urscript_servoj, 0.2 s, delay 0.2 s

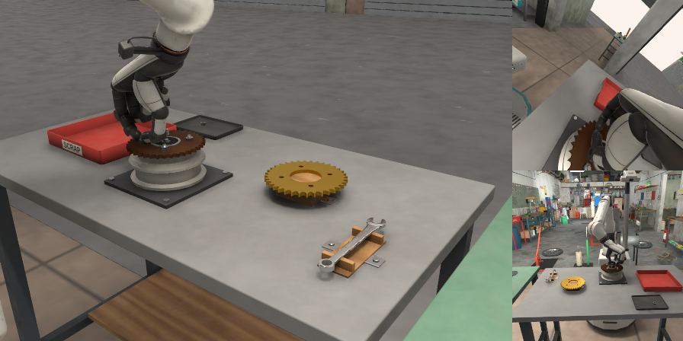R joints 11 14 106 13 86 -143, 531 40 82, 2 0 -100, -2 100 0, 0, tips 24 51 154, 26 80 156, 9 63 96, -14 58 85, -31 57 77. Torso joints 409. Base. Camera 18 -751 409, 66 64 -39, 69 -73 -1
servoj([0.1866, 0.2393, 1.8489, 0.2298, 1.5033, -2.4976])
rq_move(255)
set_thumb([0.024, 0.051, 0.154])
set_index([0.026, 0.080, 0.156])
set_middle([0.009, 0.063, 0.096])
set_ring([-0.014, 0.058, 0.085])
set_little([-0.031, 0.057, 0.077])
set_torso([0.409])
set_base([0.000, 0.000, 0.0000])

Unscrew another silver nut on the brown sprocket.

servoj([0.1675, 0.3074, 1.7636, 0.1214, 1.6400, -2.6339])
set_thumb([0.025, 0.054, 0.153])
set_index([0.027, 0.076, 0.155])
set_little([-0.030, 0.057, 0.077])
set_base([0.000, 0.000, -0.0001])
